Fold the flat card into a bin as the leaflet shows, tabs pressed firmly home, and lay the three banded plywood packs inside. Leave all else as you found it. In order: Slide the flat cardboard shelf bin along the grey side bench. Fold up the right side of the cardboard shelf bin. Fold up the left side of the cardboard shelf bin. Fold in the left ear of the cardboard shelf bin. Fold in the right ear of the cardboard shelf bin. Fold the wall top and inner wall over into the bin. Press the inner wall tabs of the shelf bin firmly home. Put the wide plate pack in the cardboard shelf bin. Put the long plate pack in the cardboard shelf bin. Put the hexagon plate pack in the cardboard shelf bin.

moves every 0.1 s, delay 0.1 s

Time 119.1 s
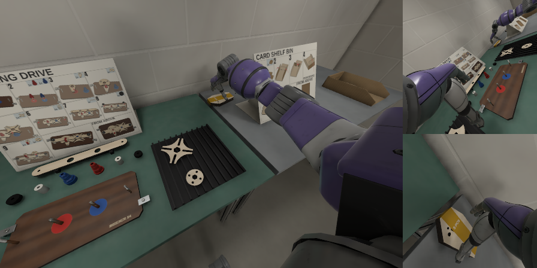C545 R525594421531593521448498585096t515488623i521606624m504607626r488607622e559552326 L384563242506594534483534408096t515510623i521398625m504396625r487396621e411516142 E466546

R503521499
R501516500
R499510499
hold
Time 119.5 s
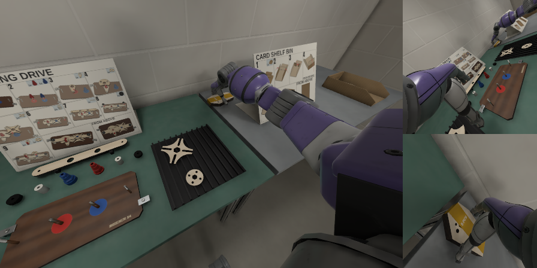C546 R526602421531593521448498585096t515488623i521606624m504607626r488607622e560554325 L384563242506594534483534408096t515510623i521398625m504396625r487396621e411517142 E466546

hold
hold
Rt500506502m500497500r500497500
Rt500508502m500495500r500495500
Rr500495500
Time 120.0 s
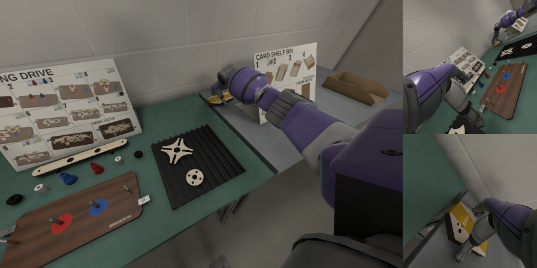C546 R526602420531593521448498585095t516494625i521606624m504603626r488603622e560554325 L384563242506594534483534408096t515510623i521398625m504396625r487396621e411517142 E466546

Rm500496500r500495500
Rt499502499m500496500r500495500
Rt499502499m500496500r500495500
Rt500503499m500496500r500495500
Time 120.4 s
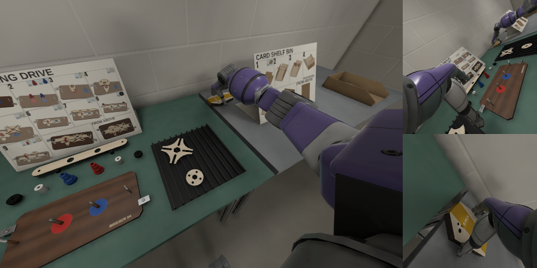C546 R526602420531593521448498585090t515498625i521606624m504599625r488598622e560554325 L384563242506594534483534408096t515510623i521398625m504396625r487396621e411517142 E466546

Rt500504500m500495500r500495500
Rt500506500r500495500
Rt500507500m500501500r500495500
Rt500513501i499494502m500497500r500503500
